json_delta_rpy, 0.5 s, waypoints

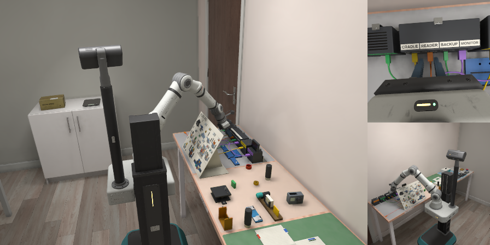R 320 -607 66, 1 -44 -90, -100 -3 0, 26. Base. Camera -1306 59 900, 90 -19 -39, -22 -98 -3

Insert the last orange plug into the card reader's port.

{"arm": {"position": {"x": 121.2, "y": 42.3, "z": 41.6}, "rotation": {"roll": -2.2, "pitch": -0.3, "yaw": 32.2}}}
